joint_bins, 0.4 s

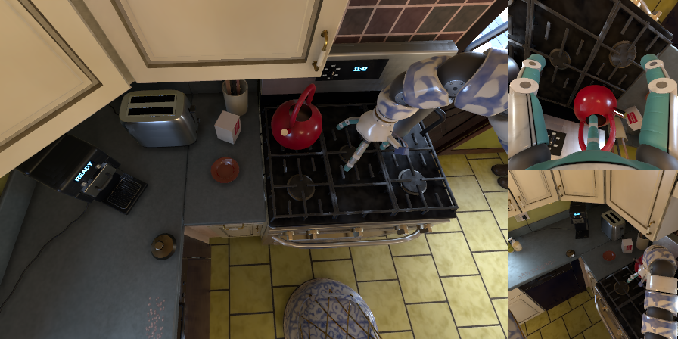R joints 23 37 -33 5 22 -39 -38, 734 176 1191, 0 0 -100, 0 100 0, 142, tips 0 -82 147, 71 41 147, -71 41 147. Torso joints 597. Camera 412 494 1775, 38 0 -92, 0 -100 1

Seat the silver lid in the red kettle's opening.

129 128 127 128 128 128 128 255 128 128 128 128 128 128 128 128 128 96
